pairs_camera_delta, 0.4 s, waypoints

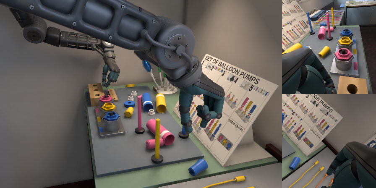R 122 67 540, 0 92 39, 85 -20 48, 14, tips 15 26 124, 15 68 125, 7 43 74, -10 40 66. L -175 -48 1229, -31 95 5, -69 -27 67, 1, tips 15 -35 124, 16 -57 125, 7 -44 66, -10 -42 59. Base. Camera 1285, -1 -92 -38

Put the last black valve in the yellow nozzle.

R: position x=+0 y=+0 z=+0 grip=+1 thumb thumb_x=+0 thumb_y=+0 thumb_z=+0 index index_x=+0 index_y=+0 index_z=+0 ring ring_x=+0 ring_y=+0 ring_z=+0 | L: position x=-15 y=-6 z=-3 rotation rx=-8.5 ry=-29.2 rz=-7.0 grip=-1 thumb thumb_x=+1 thumb_y=-9 thumb_z=-3 index index_x=+2 index_y=+9 index_z=-3 middle middle_x=+0 middle_y=-1 middle_z=-2 ring ring_x=+0 ring_y=+0 ring_z=+0 | base forward=+0 left=+0 turn_left=+0.0
